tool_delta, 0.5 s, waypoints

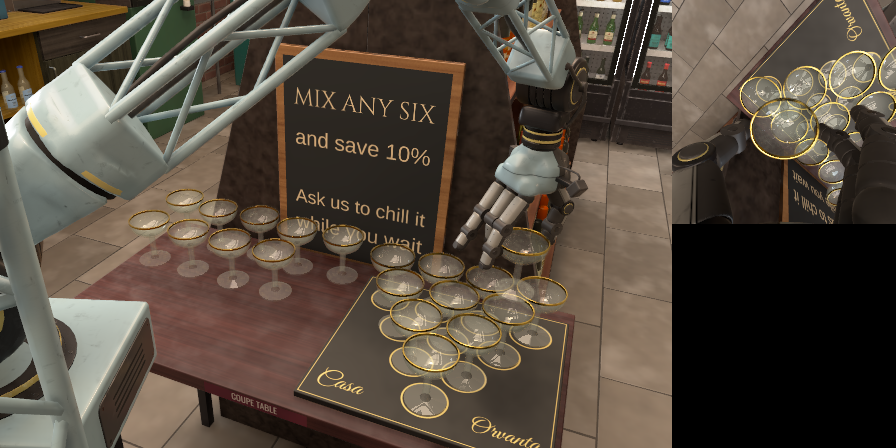R 334 505 878, 2 100 0, -93 2 -37, 82, tips 0 -54 176, 30 95 176, 0 52 178, -30 108 170. Base. Camera 721, 1 48 88, 100 -2 0

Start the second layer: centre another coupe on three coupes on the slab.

R500500499500500500519t500489500i500517490m500509500r500509493 B500500500
